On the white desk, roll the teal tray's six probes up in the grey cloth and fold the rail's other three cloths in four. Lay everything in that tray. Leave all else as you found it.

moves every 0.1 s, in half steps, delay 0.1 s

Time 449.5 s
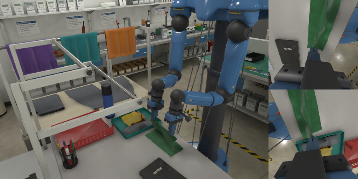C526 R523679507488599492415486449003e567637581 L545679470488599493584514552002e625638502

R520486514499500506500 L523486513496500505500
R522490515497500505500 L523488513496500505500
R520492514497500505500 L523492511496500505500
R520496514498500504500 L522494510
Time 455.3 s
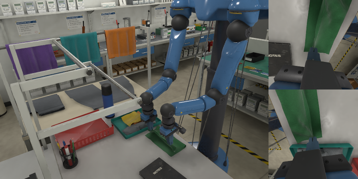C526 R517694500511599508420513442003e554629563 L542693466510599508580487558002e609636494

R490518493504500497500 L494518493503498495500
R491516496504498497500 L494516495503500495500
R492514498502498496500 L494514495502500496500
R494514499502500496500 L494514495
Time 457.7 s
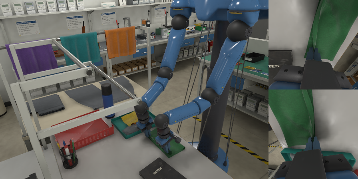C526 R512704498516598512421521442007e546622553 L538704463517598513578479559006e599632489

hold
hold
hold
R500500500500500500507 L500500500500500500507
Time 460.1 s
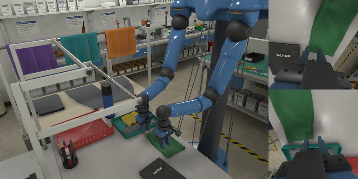C526 R509693495507600505420509441033e549626558 L534693461507600505580491560031e603634491

hold
R504490497499486502500 L509490509498486504503
R507482490497472501503 L519480516497474507504
R510478489497468501500 L524478520496470509500
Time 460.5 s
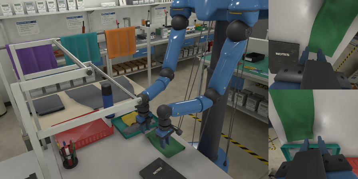C526 R509692494506600505424508435033e550626558 L535692462505600505576493565031e604634492

R510478489497468501504 L524478520496468509506
R511480490497468501500 L521480521497468507500
R510482487496470500506 L517482519495468506500
R510484487496470500500 L516484518495468506500
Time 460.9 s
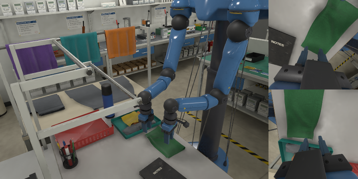C526 R511688492504600504442506419039e551626557 L540687466497600502558500581037e614637496

R510486489497468501500 L515486520496470509503
R510488489497468501500 L515488520496470509500
R510488487497468501503 L515490520497468507500
R510492487497468501500 L513494519497468507500
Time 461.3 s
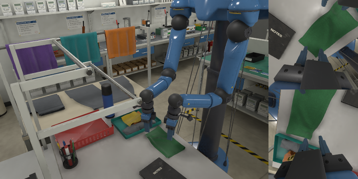C526 R514685489503600503463504407042e552626557 L543684470491600496537507593040e621638500

R510496487498470499500 L511496519497470507504
R510498487498470499500 L510498520499470506500
R510498487499470497503 L509500522502470505500
R512500488499470497500 L509500522502470505500
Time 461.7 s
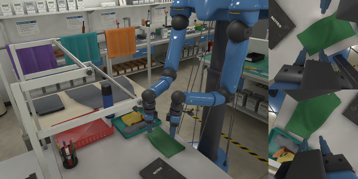C526 R516684487503600502486503401045e553626556 L546684475488599492513509599044e628639503

R512500488499470497500 L509500522502470505500
R512500488499470497500 L506500525504470506500
R512500488499470497503 L505500527505470504504
R512500488499470497500 L505500527503470504500
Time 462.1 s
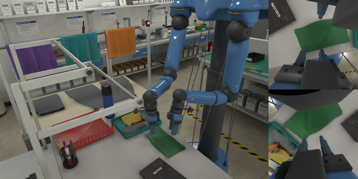C526 R518684484504600503509502400048e553625554 L548684480485599491490507599044e632639504

R512500488499470497500 L503500526502470505505
R514502489499470497500 L501502527504470506500
R514502489501470498503 L500502529505470504505
R512502488501470498500 L500502529503470504500
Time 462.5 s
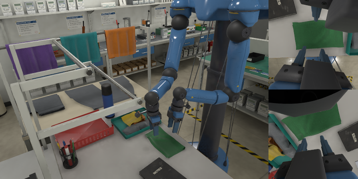C526 R521685481506600503532501405051e553624551 L548684486484598490467504594051e635638504

R512502488499470497500 L497502530502470505500
R512502488499468497500 L497504530504472506500
R512502488499472497500 L496504527505474504500
R508502493499484497500 L497502516501482503500
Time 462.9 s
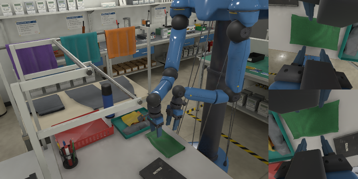C526 R524685479506600505554501416051e553622549 L548685492483598488447501585051e637638504

L499500506
hold
R500498500500500500500
R500500500 L500500500
R500510500 L500510500503500499500
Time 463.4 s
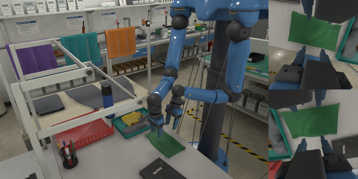C526 R525685478507600505557500418051e553621548 L547685494483598487442501582051e637638504

R500520500 L498520499504500497500
R502524501 L498524499
R502524501 L498524499502500496500
R502524501 L501524498
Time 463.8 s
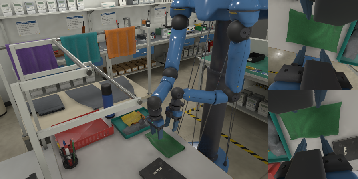C526 R525690478507600505557500418051e553621547 L547689494484598489442500582051e636638504

R502524501 L499524497504500497500
R502524501 L500526500
R502524501 L498524499501502498500
R500524500 L498524499502502496500
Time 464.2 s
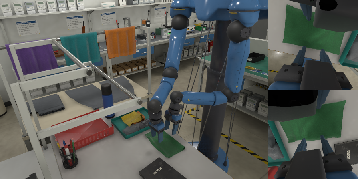C526 R525695478507600505557500418051e553621547 L547695493486599491442500582051e635638504

R500524500 L500524500
R500524500 L500524500504500497500
R502524501 L498524499
R502524501 L498522499501500498500
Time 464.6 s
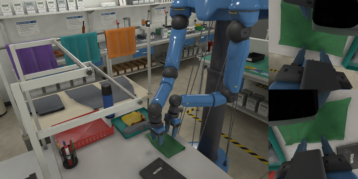C526 R525701478507600505557500418051e552619545 L546701493489599493443499582051e633639504

R502522501 L500522500502500496500
R500512500 L500514500
hold
hold
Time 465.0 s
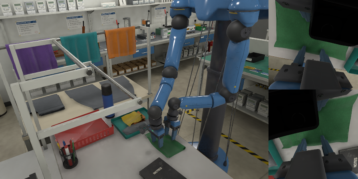C526 R525704478507600505557500418051e552618544 L546704493491599494443500582051e631639503

hold
R502500501
R502504501 L500502500
R500506500
R500506500 L500502500
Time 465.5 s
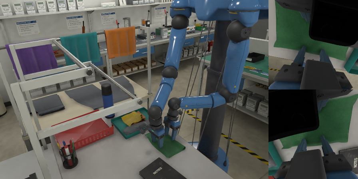C526 R526705478507600505557500418051e552618544 L546705493491599494443500582051e631639503

R502508501 L500502500
R502510501 L500502500
R501510503500500500496 L498502499500500500496
L498504499
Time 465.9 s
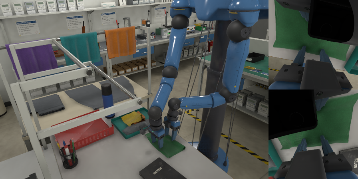C526 R526705478507600504557500418051e552617543 L546705493490599494443500582051e631639503

R501508503
L499502497
L499502497
L500504500
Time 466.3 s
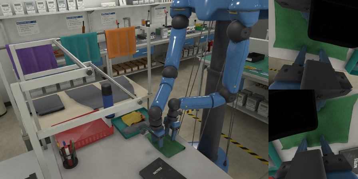C526 R526705478507600504557500418047e552618543 L546706493490599494443500582047e631639503

R501508503503500499495 L500504500500500500495
hold
hold
R501510503500500500500
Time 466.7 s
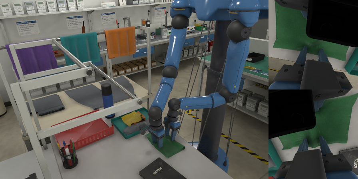C526 R526705478507600505557500418042e551617542 L546706493490599494443499582042e631639503

hold
R500508504 L498506499
hold
L501504498
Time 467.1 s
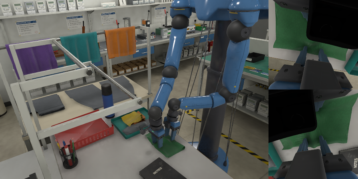C526 R526705478506600504557500418042e552617543 L546706493490599494443500582042e631639503

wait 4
L500506500
hold
R501510503
L501504498
hold
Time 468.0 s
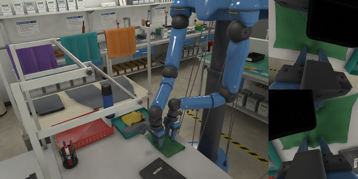C526 R526705478507600504557500418042e552617543 L546706493490599494443500582042e631639503

R500508504
L498506499
hold
L500504500
hold
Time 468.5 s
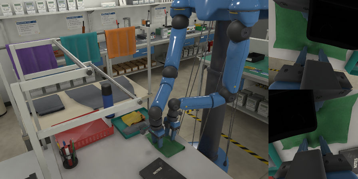C526 R525705478507600504557500418042e552617543 L546706493490599494443500582042e631639503

hold
R503510504
hold
R500508504 L501506498
R500508504501500498495 L501506498500500500495
hold
L500504500
R501510503
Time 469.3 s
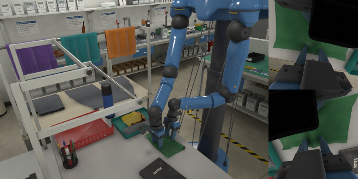C526 R526705478507600504557500418040e552618543 L546706493490599494443499582040e631639503

R503510504503500499497 L500506500500500500497
L501506498500500500490
R502508505500500500497 L501504498500500500497
hold
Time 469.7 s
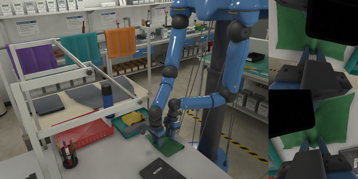C526 R526705478507600505557500418035e551617543 L546706493490599494443499582028e631639503

R500508504503500499494 L500506500500500500497
hold
hold
L501504498501500498495
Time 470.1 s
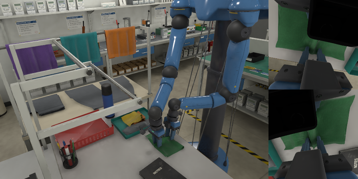C526 R526705478507600505557500418026e552617543 L546706493489599494443499582031e631639503

hold
L500506500
hold
hold
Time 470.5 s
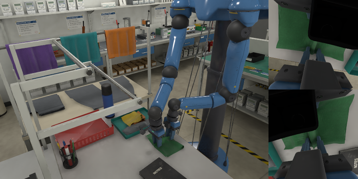C526 R526705478507600505557500418026e552617543 L546706493490599494443499582026e631639503

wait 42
R501506503500500500495 L501506498500500500494
hold
R501508503
hold
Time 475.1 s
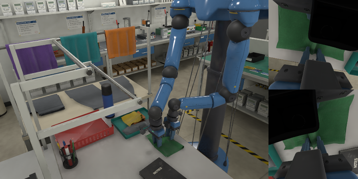C526 R526705478506600504557500418026e552618543 L546706493490599494443499582025e631639503

R501508503503500499494 L500506500498500499495
hold
R500508504501500498495 L500506500500500500495
hold
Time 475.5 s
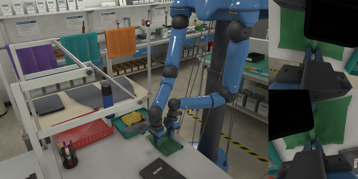C526 R526705478507600505557500418016e551617543 L546706493490599493443500582016e631639503

R500508504500500500496 L503506499501500498495
hold
L501506498500500500495
R502508505503500499500 L501506498500500500495
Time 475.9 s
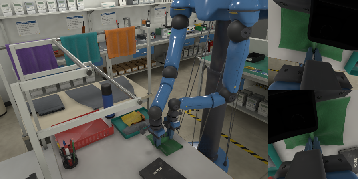C526 R525705478507600504557499418008e552618543 L546706493490599494443499582010e631639503

hold
hold
hold
hold
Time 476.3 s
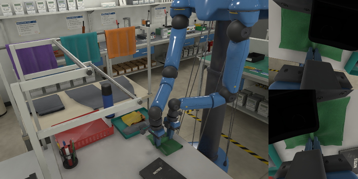C526 R526705478507600504558500418008e552617543 L546706493490599494443499582008e631639503

R500510504
hold
hold
R500508504
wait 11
R502510505
hold
R500508504
hold
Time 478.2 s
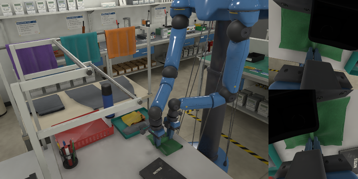C526 R526705478507600504558500418008e552617543 L546706493490599494443499582008e631639503

hold
hold
hold
hold
hold
hold
hold
R502510505
hold
R500508504
hold
hold
hold
hold
hold
hold
hold
hold
R502510505
hold
R500508504
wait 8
R502510505 L503504499498500499500
hold
hold
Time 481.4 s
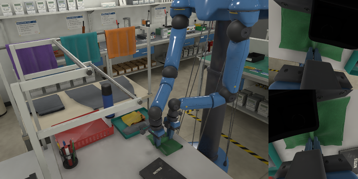C526 R526705478507600504558500418008e552617543 L546706493490599494443499582008e631639503

hold
L501504498498500499500
R500510504503500499500
hold
R501508507 L503502499
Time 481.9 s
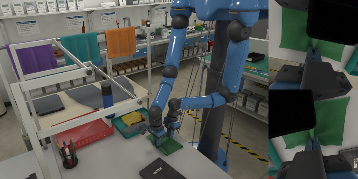C526 R526705478507600505558500418008e551617543 L546706493490599493443500582008e631639503

R499508506503502499500 L503500499498500499500
R499506506 L501498498498502499500
R499500506502502501500 L501494498
R500494504500504500500 L501488498499502502500
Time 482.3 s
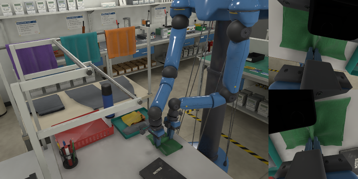C526 R525705478507600505557500418008e551617543 L546705492490599492444501583008e631639503

R501488503500504500495 L500484500499504502500
R501482503 L500482500499504502500
R499480502500502500500 L501480498499502502500
R499480502 L503480499499502502500
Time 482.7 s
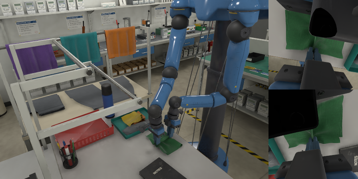C526 R525702479507600505555501416004e552619545 L546702492488599492445500584008e632639504

R499478502500504500500 L500478500497502501500
R499476502 L500478500497502501500
R499484502 L500486500
L502496501500502500500
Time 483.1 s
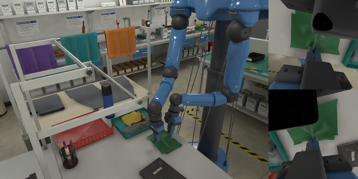C526 R525698479507600505553500415004e553621547 L547697492487599491447501585008e634639504

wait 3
L500500500
hold
L500502500
hold
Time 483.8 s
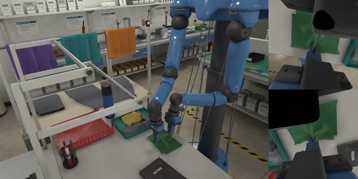C526 R525698479507600505553501415004e553621547 L547697492487599491447501585008e634639504

hold
hold
R500490500 L500490500
R500482500 L500480500
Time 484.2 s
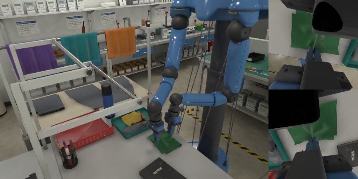C526 R525697479507600505553501415004e553621547 L547697492487599491447501585008e634639504

R500478500500502500500 L500478500
R500478500 L500478500
R498478499500502500500 L500478500500502500500
R497478501 L500478500
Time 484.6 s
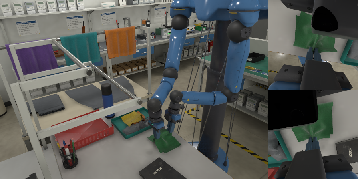C526 R525693479507600505552501415004e553622548 L547692492487599491447501585008e634639504

R497476501500502500500 L498478499500502500500
R499476502 L498476499500504500500
R499478502500504500500 L500476500
R497478501 L501476498500502500500
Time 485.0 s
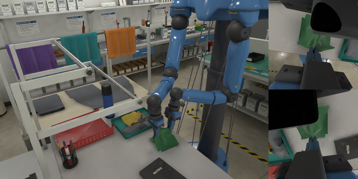C526 R525688479507600505551500414004e554622549 L546687492487599491449501586008e633639504

R497476501500504500500 L499476497500504500500
R497476501500504500500 L498476499
R497476501500504500500 L500478500501504498500
R496476503500506500500 L500476500501506498500
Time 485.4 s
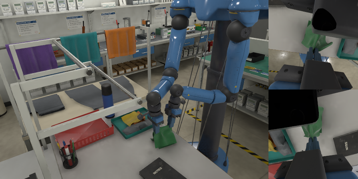C526 R524682480507600504549500413004e554623549 L546682491487599492451501587008e632639504

R496476505500508500500 L498476499498508499500
R493474506496508498500 L496474498496508498500
R490472506493512497500 L493472497495512497500
R485470508491516496500 L490470498491516496500
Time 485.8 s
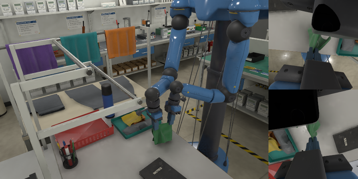C526 R523677480508600502543498410004e553623551 L546677491487599491457503590008e630639503

R481470511489520495500 L487470498489520495500
R480472515487522494500 L486472498486522496500
R479474517486522496500 L486474498485522495500
R479474517486524496500 L486476498485522495500
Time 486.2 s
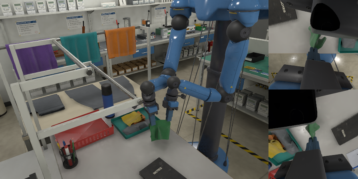C526 R519670483512599492529489405004e552625555 L543670490489598484471512595002e626638503

R479478517486524496500 L483478499486524496500
R478484518486522498500 L481482498486524498500
R477488520487522500500 L479486499486522498500
R476488522487524500500 L477488502487522498500
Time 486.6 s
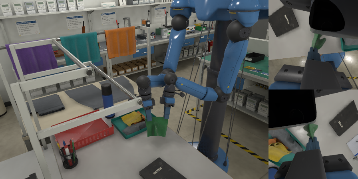C526 R514666487511597479512478403004e552628562 L539666490488596475489524597002e621638503

R474488523487524498500 L476490504487524500500
R472490526487524498500 L472490507487524500500
R470490530487526500500 L470490508488526501500
R469492532488526503500 L466492510488526503500
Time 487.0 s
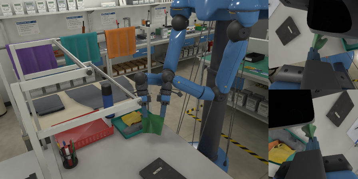C526 R508664493507594468493468405004e553631569 L533664491483593468506533594002e618638504

R468492534488526503500 L464492511486526502500
R468492536488526503500 L463492513488526503500
R466494535487526505500 L461492512488526503500
R466494535487526505500 L460494514488526503500
